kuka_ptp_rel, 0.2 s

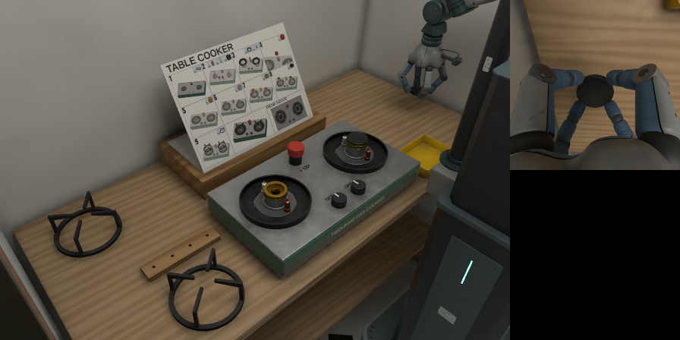R joints -26 -60 28 101 0 50 -49, 239 473 101, 0 1 -100, -71 70 0, 52, tips 0 -36 156, 35 0 157, 0 36 157, -36 0 156. Torso joints 588. Base. Camera -993 -183 832, 48 60 -64, 77 -64 -2

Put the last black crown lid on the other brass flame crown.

PTP_REL {A1 0.45, A2 -4.57, A3 -8.70, A4 5.28, A5 -0.18, A6 3.36, A7 4.77}
GRIP(37.2)
